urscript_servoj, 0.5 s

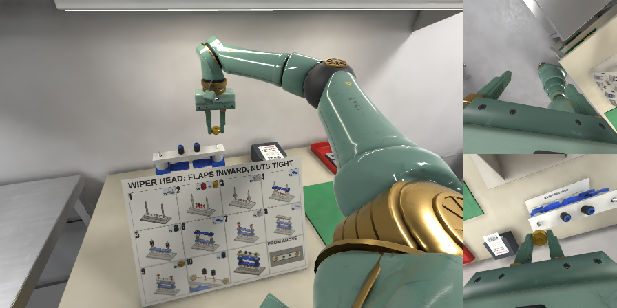R joints 112 58 -104 71 -119 114 -167, 517 -462 258, 0 1 -100, 64 77 1, 28. L joints 144 52 -117 98 163 -124 85, 425 303 402, 0 0 -100, 0 -100 0, 110. Torso joints 396. Base. Head -49 35. Camera 105 -66 569, 54 -61 -58, -75 -66 0
servoj([1.9520, 1.0209, -1.8199, 1.2360, -2.0767, 1.9955, -2.9090]) # right
rq_move(191) # right
servoj([2.5084, 0.9094, -2.0432, 1.7161, 2.8464, -2.1575, 1.4784]) # left
rq_move(0) # left
set_torso([0.396])
set_base([0.000, 0.000, 0.0000])
set_head([-0.8501, 0.6189])

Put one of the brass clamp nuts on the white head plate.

servoj([1.8988, 1.0494, -1.8046, 1.2967, -2.0657, 1.9335, -2.8573]) # right
rq_move(255) # right
set_base([0.000, 0.000, 0.0002])
set_head([-0.8483, 0.6198])
